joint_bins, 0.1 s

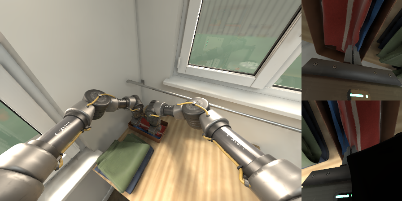R joints 80 -10 -117 55 -64 -5 94, 589 -9 69, 17 -8 -98, 88 -43 19, 3. L joints 83 3 -124 56 -52 0 34, 661 133 70, 23 4 -97, -89 42 -19, 2. Torso joints 800. Base. Head 3 39. Camera 136 5 747, 78 4 -63, 5 -100 0

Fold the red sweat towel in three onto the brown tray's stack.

129 127 127 127 127 128 127 12 129 128 128 128 130 128 126 0 128 128 128 128 128 128
